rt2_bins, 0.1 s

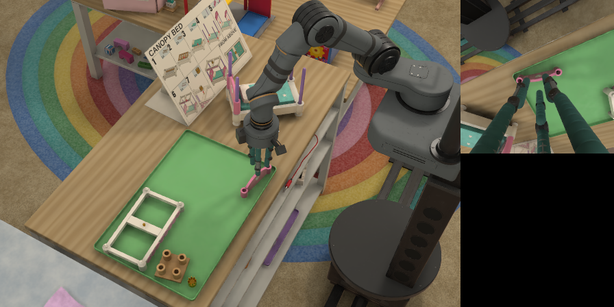R 417 314 101, 0 0 -100, -33 95 0, 34. Base. Camera -37 1278 1496, 31 -54 -78, -87 -49 -1

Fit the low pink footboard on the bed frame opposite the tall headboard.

0 129 128 119 128 128 128 187 128 128 128
